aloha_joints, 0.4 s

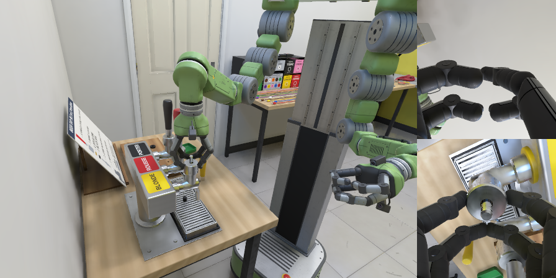R joints -12 43 8 65 114 155 163, 628 -83 242, 0 0 -100, 79 -61 0, 34, tips 18 -24 146, 18 26 146, -18 5 138, -18 -5 139. L joints 40 -12 1 119 93 -78 -153, 523 281 284, 92 -36 -16, 40 85 35, 0, tips 0 0 147, 18 -11 108, -18 -11 108, -18 11 108. Torso joints 834. Base. Camera 1010 351 605, -64 -62 -45, -71 70 4
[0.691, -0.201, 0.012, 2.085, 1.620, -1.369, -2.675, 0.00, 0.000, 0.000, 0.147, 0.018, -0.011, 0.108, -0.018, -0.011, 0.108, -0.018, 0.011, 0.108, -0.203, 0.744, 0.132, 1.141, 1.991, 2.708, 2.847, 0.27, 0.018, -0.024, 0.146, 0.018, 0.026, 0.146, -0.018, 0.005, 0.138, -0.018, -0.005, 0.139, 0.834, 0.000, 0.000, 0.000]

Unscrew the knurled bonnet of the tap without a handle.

[0.691, -0.201, 0.012, 2.086, 1.619, -1.368, -2.676, 0.00, 0.000, 0.000, 0.147, 0.018, -0.012, 0.109, -0.018, -0.012, 0.108, -0.018, 0.011, 0.109, -0.193, 0.761, 0.189, 1.026, 2.078, 2.600, 2.172, 0.15, 0.018, 0.009, 0.131, 0.018, -0.019, 0.123, -0.018, -0.016, 0.128, -0.018, 0.016, 0.127, 0.834, 0.000, 0.000, 0.000]
